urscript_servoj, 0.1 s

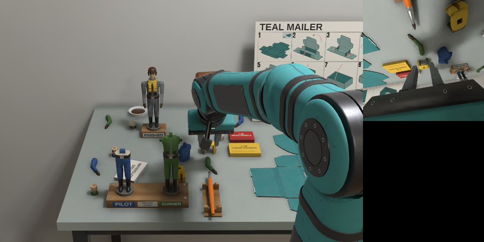R joints 26 -15 127 -12 38 20, 528 -256 68, 39 -33 -86, 63 78 -1, 29. Base. Camera -282 534 718, 67 -58 -46, -65 -76 0
servoj([0.4478, -0.2536, 2.2133, -0.2080, 0.6651, 0.3565])
rq_move(187)
set_base([0.000, 0.000, 0.0000])

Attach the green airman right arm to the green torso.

servoj([0.4478, -0.2506, 2.2283, -0.2255, 0.6306, 0.4002])
set_base([0.000, 0.000, 0.0001])
